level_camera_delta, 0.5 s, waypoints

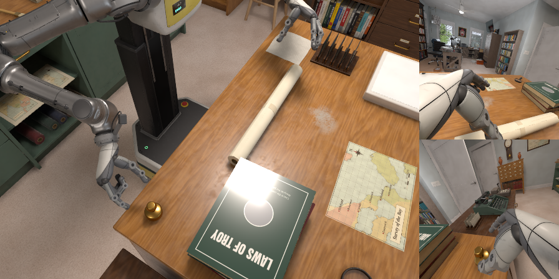R -202 756 348, 67 65 -37, -48 0 -87, 48, tips 11 7 134, 17 95 136, 7 47 80, -11 43 72. L 295 651 853, -30 66 -69, -84 17 52, 104, tips 9 10 133, 25 -113 135, 7 -113 136, -11 -113 132. Camera 857, 0 82 57, 100 0 0

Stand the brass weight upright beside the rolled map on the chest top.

R483518508499489499501t500500500i500500500m500500499r500500500 L499499500500500500499t500499501i500500500m500500500r500500500
